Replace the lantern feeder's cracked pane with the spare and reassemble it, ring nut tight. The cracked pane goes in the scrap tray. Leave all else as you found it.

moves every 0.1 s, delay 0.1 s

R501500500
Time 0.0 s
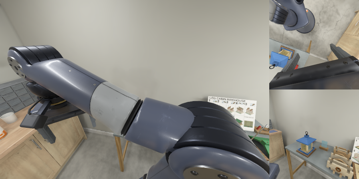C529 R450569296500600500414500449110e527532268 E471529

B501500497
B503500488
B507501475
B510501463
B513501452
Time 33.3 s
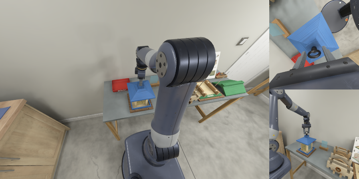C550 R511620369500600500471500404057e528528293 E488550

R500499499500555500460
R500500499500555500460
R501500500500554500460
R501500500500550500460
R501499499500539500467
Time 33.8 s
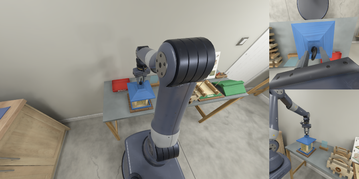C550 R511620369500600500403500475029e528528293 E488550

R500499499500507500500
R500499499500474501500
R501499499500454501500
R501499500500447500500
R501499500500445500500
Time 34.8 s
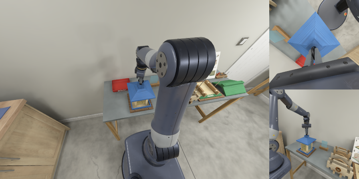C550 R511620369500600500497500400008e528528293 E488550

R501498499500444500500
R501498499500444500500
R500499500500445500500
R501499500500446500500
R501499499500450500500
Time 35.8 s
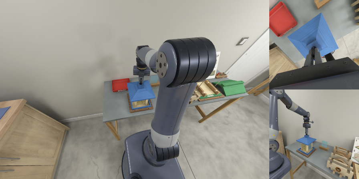C550 R511620368500600500600500495008e528528293 E488550

R502488500
R503477501
R507479504500502500500
R514489507500506500500
R525500513500511500500
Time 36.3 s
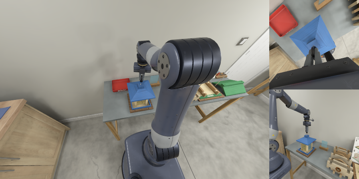C550 R513612370500600500600500492008e529527292 E488550

R536508519500515500500
R542513522500517500500
R544514523500518500500
R545514524500518499500
R545514524501518499500
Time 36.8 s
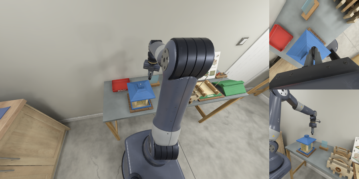C550 R534618381499600499593500463008e534532304 E488550

R544515523501519500500
R543517523500519500500
R540520521500519499500
R536523518501519499500
R531526516501518499500
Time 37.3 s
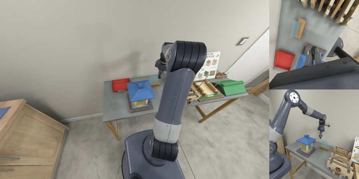C550 R556628394500600499574500433008e543540318 E488550

R528531515500518500500
R524539512500517500500
R519545509501516499500
R513551506501515499500
R508553503500514500500
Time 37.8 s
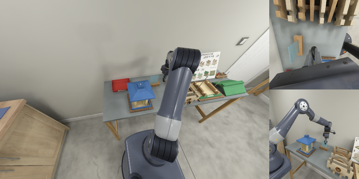C550 R569649402500600500548500412008e551553331 E488550

R504553501500514500500
R501551499501513500500
R499546499501511500500
R499538499500509500500
R499526499500507500500
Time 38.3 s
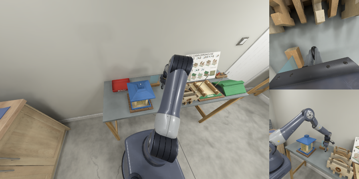C550 R571677403500600499526500403008e554566340 E488550

R500515499501504500500
R500506498
R500502498500500500518
hold
hold
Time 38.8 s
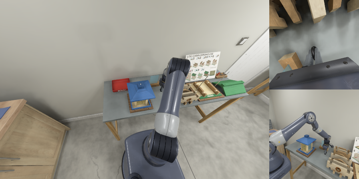C550 R571683403500600500521500402017e555568342 E488550

hold
hold
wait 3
R499499499
hold
R499499499
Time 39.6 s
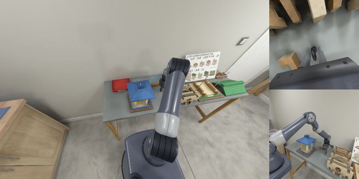C550 R570683403500600500521500402026e555568342 E488550

hold
hold
R500486499
R500471499500501500540
R500457499500501500540
R500450499500500500537
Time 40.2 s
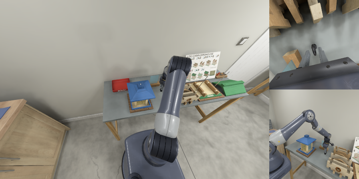C550 R570672402500600500521500402040e553562338 E488550

R499445499
R498446498
R495447496
R490447494
R483450490
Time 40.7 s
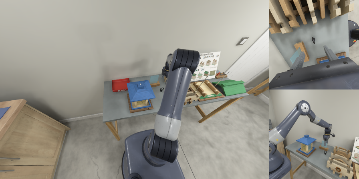C550 R568643401500600500521500402068e549549327 E488550

R477453487
R471459483
R466466480
R460474478
R456479475
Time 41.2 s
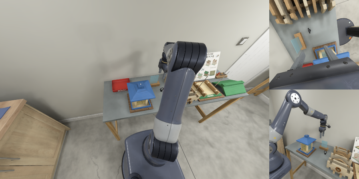C550 R551623392500600500521500402068e540537313 E488550

R455486474
R454490473
R454493474
R454495474
R456496475
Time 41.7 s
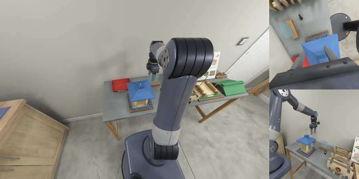C550 R526618377500600500521500402068e531529298 E488550

R461497478
R470503483
R478511487
R489514493
R495513497500500500500
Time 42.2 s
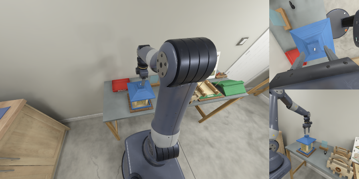C550 R512621369500600500521500402068e528528293 E488550

R499508499
hold
R501501500
hold
hold
